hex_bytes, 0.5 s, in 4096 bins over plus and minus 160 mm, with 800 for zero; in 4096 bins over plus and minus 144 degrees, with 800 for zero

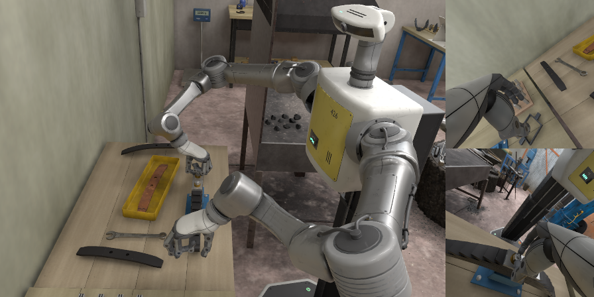R -54 790 1113, 0 100 -1, 99 0 -14, 5, tips 17 35 122, 18 66 124, 7 47 80, -11 43 71. L -47 706 658, 0 100 0, 100 0 2, 50, tips 13 -17 134, 26 -84 135, 7 -84 135, -11 -44 72. Base. Camera 939, 3 52 86, 100 -5 0

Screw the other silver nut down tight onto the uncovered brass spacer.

80180B8057FF7FF7FCFFF82697B7498446A37188007FF7CB7FB7FD7DD8028047FD8008008008368008008008008008008008008008008008007FF7FF7FF
